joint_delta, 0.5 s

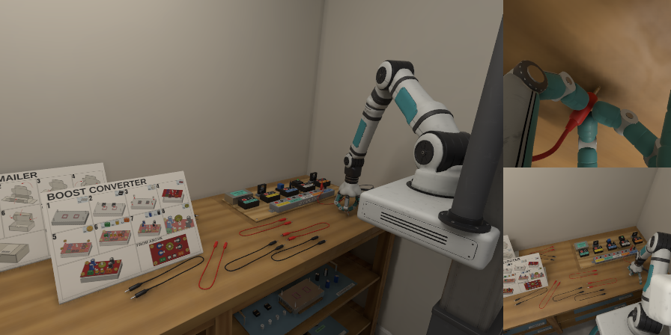R joints 31 48 110 -4 22 -103, 469 -251 19, -1 -3 -100, 24 97 -3, 9, tips 0 -12 132, 102 -33 138, 8 9 132, -8 11 132, -103 -34 137. Torso joints 814. Base. Camera -198 864 570, 76 -59 -28, -60 -80 4

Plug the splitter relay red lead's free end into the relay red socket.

R493532469497500508497t500502499i500500500m500500500r501498499l500500499 B500500500
